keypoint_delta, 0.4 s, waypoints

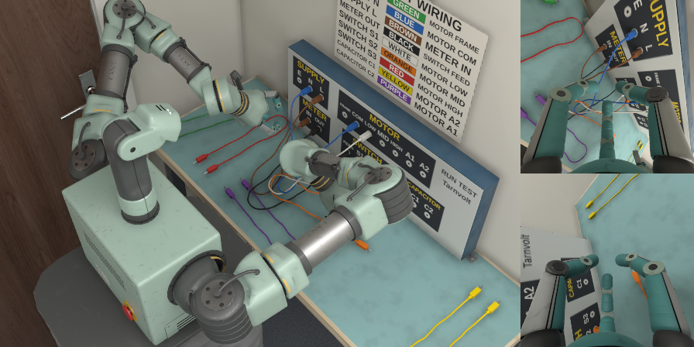R 216 1264 968, 69 68 -26, -64 73 23, 30, tips 0 -23 146, 20 11 147, -20 11 147. L -5 1190 1256, 52 72 47, 53 -70 48, 30, tips 0 23 147, 20 -11 146, -20 -11 147. Base. Camera 1411, -2 75 67, 100 3 0

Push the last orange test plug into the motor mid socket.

R471575597463493435483489451t500500500i499500499m500500500 L412513578494508495497500498t500500499i499500499m500501499 B500500500
